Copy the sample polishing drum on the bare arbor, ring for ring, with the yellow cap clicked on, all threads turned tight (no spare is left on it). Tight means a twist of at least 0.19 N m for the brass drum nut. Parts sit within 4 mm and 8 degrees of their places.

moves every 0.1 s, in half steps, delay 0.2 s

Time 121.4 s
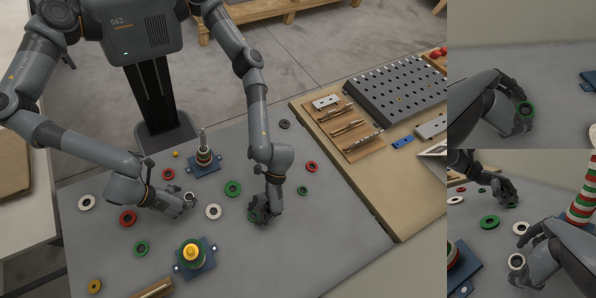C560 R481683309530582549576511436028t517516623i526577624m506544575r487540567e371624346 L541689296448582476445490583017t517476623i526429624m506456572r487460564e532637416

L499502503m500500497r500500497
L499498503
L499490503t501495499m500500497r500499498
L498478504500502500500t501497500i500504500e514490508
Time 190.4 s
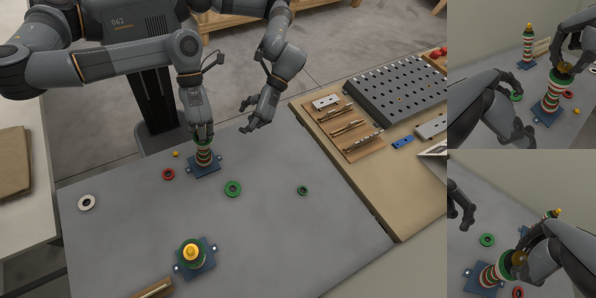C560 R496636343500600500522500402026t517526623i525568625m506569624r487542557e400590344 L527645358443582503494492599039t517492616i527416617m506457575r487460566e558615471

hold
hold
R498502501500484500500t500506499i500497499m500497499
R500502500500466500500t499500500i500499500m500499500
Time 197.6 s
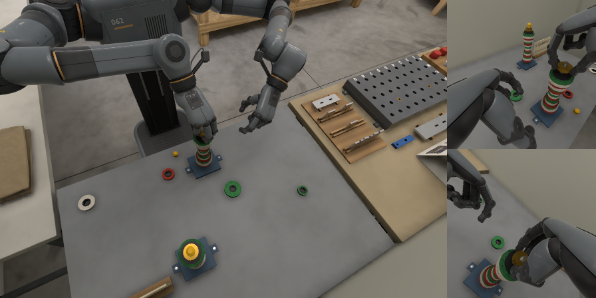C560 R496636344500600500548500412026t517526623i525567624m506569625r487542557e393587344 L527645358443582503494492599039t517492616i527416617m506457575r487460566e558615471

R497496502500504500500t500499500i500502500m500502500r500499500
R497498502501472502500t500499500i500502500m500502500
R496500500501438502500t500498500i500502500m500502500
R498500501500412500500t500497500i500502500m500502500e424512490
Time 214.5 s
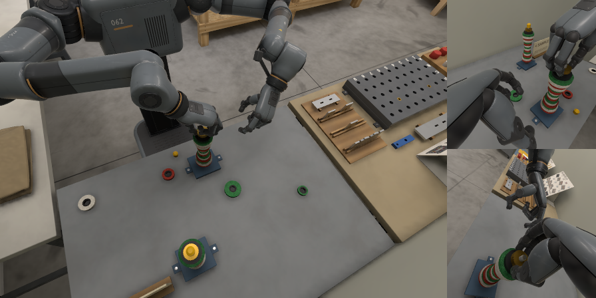C560 R495636343499600500600501508026t516526623i525568624m506568625r487540562e382595343 L526645358443582503494492599039t517492616i527416617m506457575r487460566e558615471

R503498501500600500500
R503498501499602498500r500501498
R503498501499602498500e568480504
R503498498500602500500
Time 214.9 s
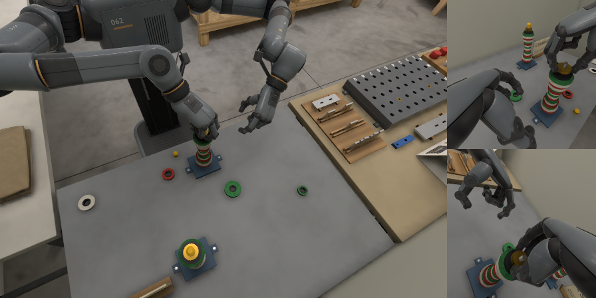C560 R495636343499600500585501447026t516525623i525567624m506568625r487540559e383590343 L526645358443582503494491599039t517492616i527416617m506457575r487460566e558615471

R502496499499588503500t502507499i500497500m500497499
R502496499499564503500t500501500i500499500m500499500r500499501
R502498499498532501500t500499500i500501500m500501500
R500498500498496501500t501499500i500502500m500502500e498494501
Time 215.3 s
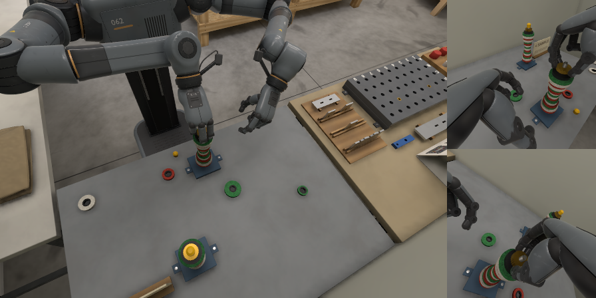C560 R496636343500600500524500403027t516525624i525568625m506568625r487541558e398587344 L526645358443582503494492599039t517492616i527416617m506457575r487460566e558615471

R498498501499460503500t501499500i500503500m500502500e467494496
R498500501501428502500t501498500i500503500m500503500
R498500501500408500500t500497500i500503500
R496500500500400500500t500498500
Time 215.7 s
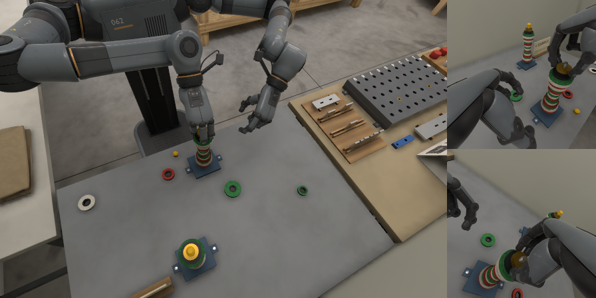C560 R496636343499600500536500407031t516523624i526570625m506571625r487540559e399586345 L527645358443582503494492599039t517492616i527416617m506457575r487460566e558615471

R496500500500398500500m500501500r500500501e432512499
R497502502502398499500i500501500r500500504
R498500501502400499500r500500505
R498500497500404500500r500500505
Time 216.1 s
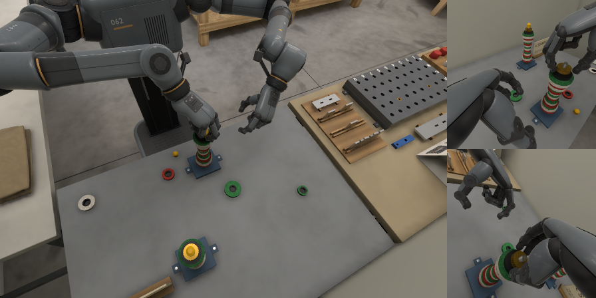C560 R495636344499600499585500447035t516521624i526572625m506573625r487540559e384589343 L526645358443582503494492599039t517492616i527416617m506457575r487460566e558615471

R498500497502404499500r500500504
R500500500502402499500
R498500501501398502500r500500502
R498500501501398502500
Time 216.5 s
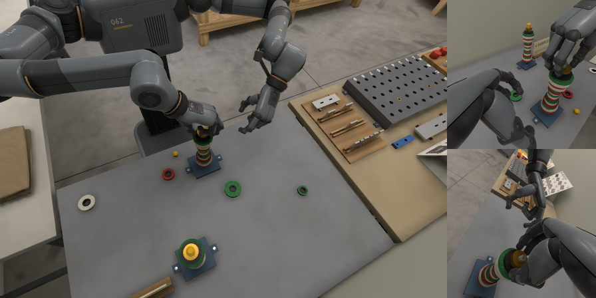C560 R495636343500600499597500525036t516520624i526573625m506573625r487540565e382593343 L526645358443582503494492599039t517492616i527416617m506457575r487460566e558615471

R499500503503406501500t501504500i500497500m500496500
R499500503503428501500t501506500i500495500m500494500
R499500503501454502500
R497500502501478502500t500501500i500495500m500495500e525494503
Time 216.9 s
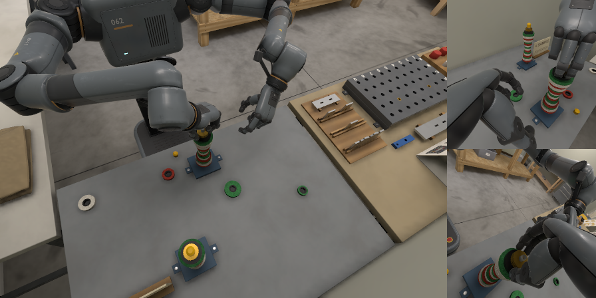C560 R495636343501600499563500578035t516521624i526572625m506572625r487540567e396601342 L526645358443582503494492599039t517492616i527416617m506457575r487460566e558615471

Rt500504499i500499500m500498499
R498500501t500510498i500497499m500496498r500500498
Rt501515497i500496499m500494497r500500497
hold
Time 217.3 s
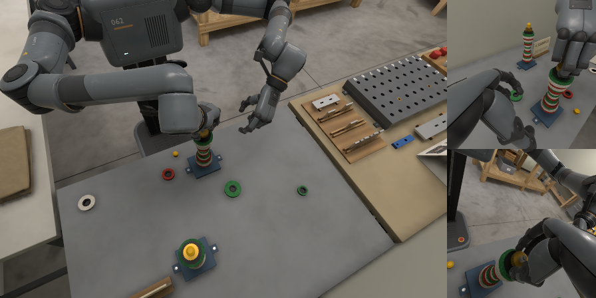C560 R495636344501600500545500589028t517523624i525568625m506568625r487540567e402601343 L526645358443582503494492599039t517492616i527416617m506457575r487460566e558615471

Rt501514497i500494499m500492498r500500497
R499498503m500492497r500500497
hold
Rr500500497
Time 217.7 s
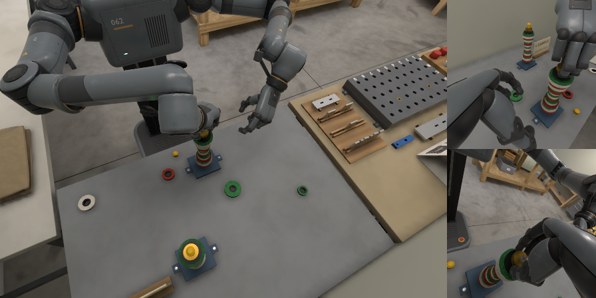C560 R494636343500600500545500589026t517525624i525567625m506568625r487540563e402601343 L526645358443582503494492599039t517492616i527416617m506457575r487460566e558615471

hold
hold
R499498503500514500500r500501498
R499498503500534500500
R500498500500562500500
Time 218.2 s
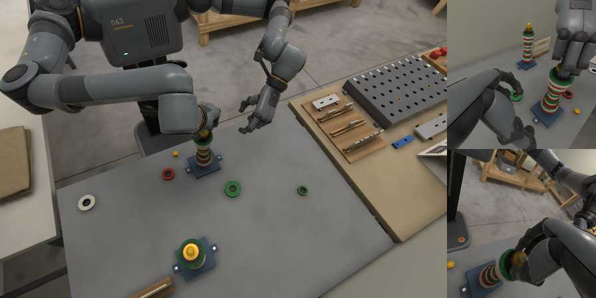C560 R495636343500600500546500589026t517525624i525567625m506568625r487540559e402601343 L526645358443582503494491599039t517492616i527416617m506457575r487460566e558615471

R501498502499584498500t500510497i500497499m500494498r500501498e422482495
R501498502499598498500t500511497
R502498499499602498500t501512497i500496499m500493498r500501499
R502498499501600497500t501513497i500495499m500492498r500501499e452454510
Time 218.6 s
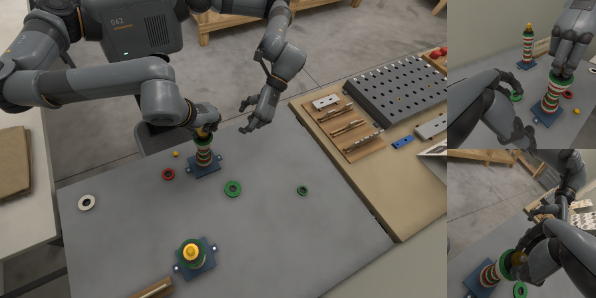C560 R495636344500600499583501555026t516525624i525567625m506568625r487541557e391599342 L526645358443582503494492599039t517492616i527416617m506457575r487460566e558615471

R502496499501596497500t502514497r500501500
R502498499502596499500
R502498499500598500500m500491497
R502498499500600500500t501513497
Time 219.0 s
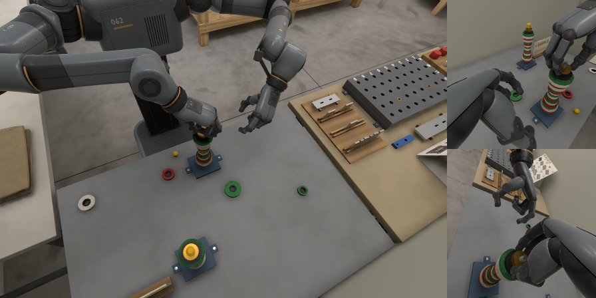C560 R495636344500600500599500485026t517525623i525568625m506569625r486543556e380590344 L526645358443582503494492599039t517492616i527416617m506457575r487460566e558615471

R502498499499602498500e558480503
R502498499499602498500
R502498499500600500500t501512497m500492497
R502498499500582500500t500505499i500498499m500496499e574486511
